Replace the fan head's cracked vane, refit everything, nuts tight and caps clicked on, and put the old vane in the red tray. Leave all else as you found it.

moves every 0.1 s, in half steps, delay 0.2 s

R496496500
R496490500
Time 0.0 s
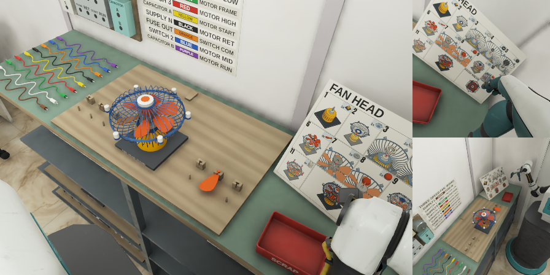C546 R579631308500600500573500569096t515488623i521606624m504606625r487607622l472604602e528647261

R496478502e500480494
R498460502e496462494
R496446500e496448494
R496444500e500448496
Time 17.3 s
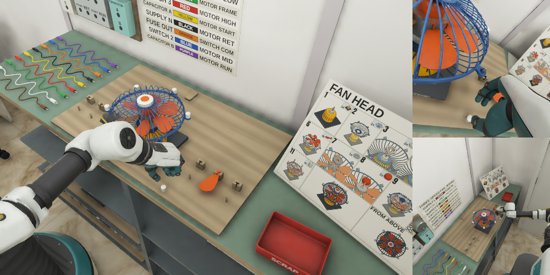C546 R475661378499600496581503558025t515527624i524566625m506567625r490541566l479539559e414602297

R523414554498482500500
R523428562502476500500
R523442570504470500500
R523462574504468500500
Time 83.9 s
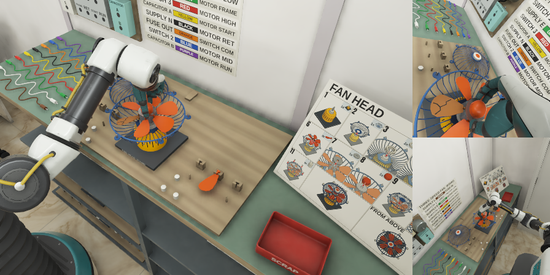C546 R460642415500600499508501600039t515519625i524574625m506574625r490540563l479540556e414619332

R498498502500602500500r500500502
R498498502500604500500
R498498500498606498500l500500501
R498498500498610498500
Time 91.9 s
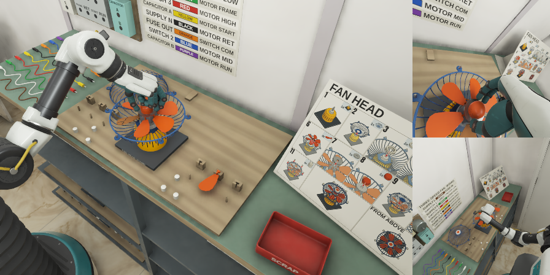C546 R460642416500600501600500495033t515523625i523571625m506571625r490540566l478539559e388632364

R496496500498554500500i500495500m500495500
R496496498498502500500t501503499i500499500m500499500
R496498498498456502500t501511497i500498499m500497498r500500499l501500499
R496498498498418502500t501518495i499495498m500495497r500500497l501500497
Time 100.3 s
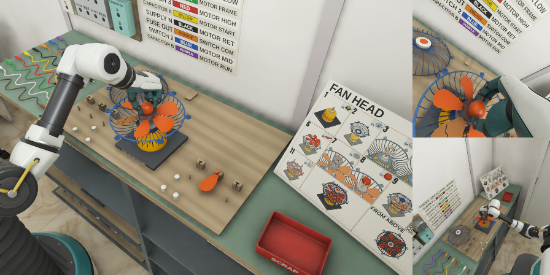C546 R460642416501600499552501585027t514526624i524568625m506568625r490541557l478541552e406626336

R496496500502400502500
R496496500500400502500
R496496500500398502500
R496496500500404502500t501511498i499495499m500494498r500501500
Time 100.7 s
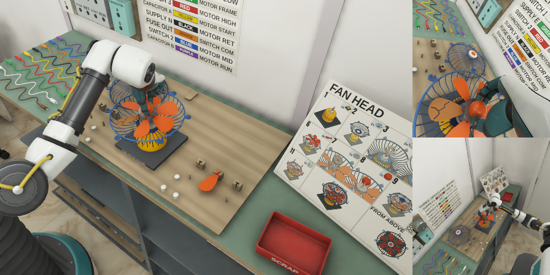C546 R460642416501600499479501598027t513526624i524568625m507568625r490542556l478542551e416616336

R496496500500420502500t500503500i500499500m500499500r500501500
R496496498500448500500t500499500i500502500m500502500r500499500
R496496498500498500500t500497500i500504500m500504500r500499500
R496496498500544500500t500496499i500505500m500505500
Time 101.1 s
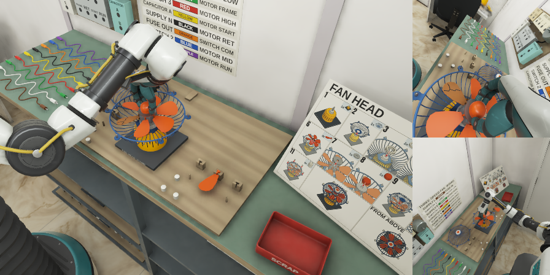C546 R460642416500600500429500571029t513524625i524568625m507568625r490542556l478542551e419610353

R498496496500578498500m500504500
R498496496500596498500m500503500l500500501
R496496500500602500500t501499500i500501500r500498503l500499501
R496496502502602500500r500499506l501498505
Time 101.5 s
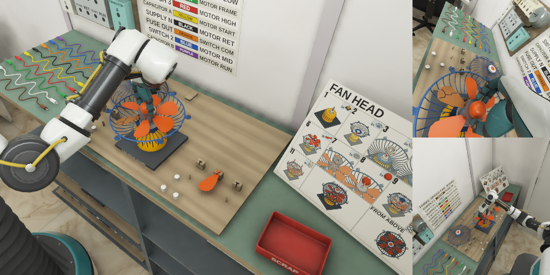C546 R460642415500600499471501596038t513520624i524573625m507573625r490542556l478542551e417615338

R496496504502602498500t501500501r500499505l501497505
R496498504500602498500t501500501l501499506
R498498502500602500500r500500502
R500496500500602500500t501500500r500500502l500500503
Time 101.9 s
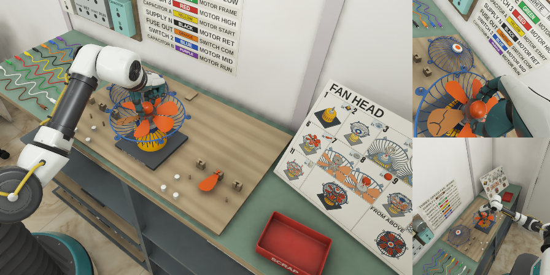C546 R459641416500600500545500589039t514520624i524573625m507574625r490540562l479539556e408624333

R500496500498606498500r500500502
R498498500496610498500r500500502
R496498502498612500500t500505500i500495500m500495500r500500502
R496498502498612500500r500500502
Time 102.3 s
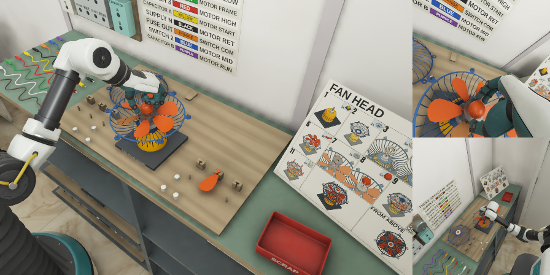C546 R460641415500600501595500532039t515520624i524573625m507574625r490540564l478539559e393633354

R496496500496602500500t500505500i500495500m500495500
R496496500496580500500t500505500i500495500m500495500
R496496500498542500500t500499500i499500500m500495500
R496496500498492500500t501503499i499499499m499498499
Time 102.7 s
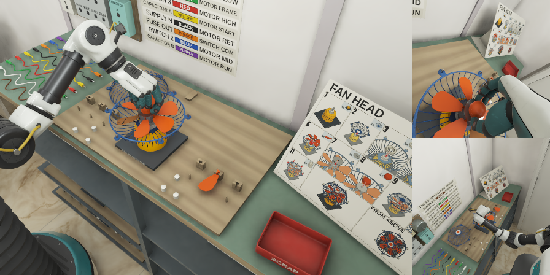C546 R460642416500600501592500461030t514524625i524569626m507569625r490540566l479539559e388629372

R496496498498448500500t502510498i499496499m499496498r500500498l500500499
R496496498500414500500t502514497i499494499m499495498r500500497l501500497
R498496500500394500500i499493499m500495498
R498496500500386500500t499514496i499492498m500494498r500500497
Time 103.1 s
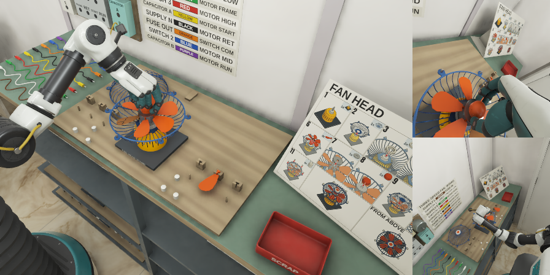C546 R459642416500600500599500490028t516525624i524568625m506568625r490540564l479539558e388632366

R498496500500390500500t499516496m500493498r500500497l501501498
R498496500502392500500i499491498l501501498
R496494500502394500500i499492498r500500497l500500498
R496494500502398500500l500500498
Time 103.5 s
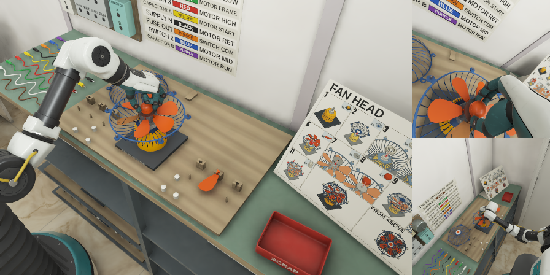C546 R460642416500600499575501566027t516526624i524568625m506567625r490540561l479540555e400631343

R496496500502398502500m500493497r500501497l500500498
R496496500500396502500
R498496500500396502500t500515496l500501498
R498496500502398502500
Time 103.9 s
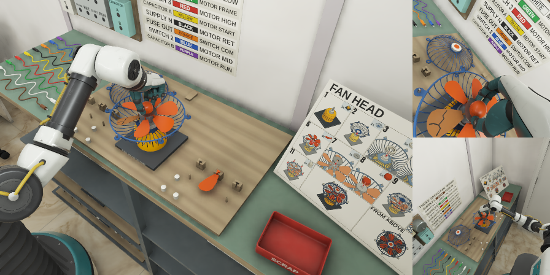C546 R460642416501600499509501600027t514526624i524568625m506568625r491541558l479540553e413619333

R498496500502398502500r499501499
R496496500502408500500t500507498i500496499m500496499
R496494500500428500500t500499500i500501500m500501500r500500501l500499501
R496494500500470500500t500498500i500503500m500503500r501499501
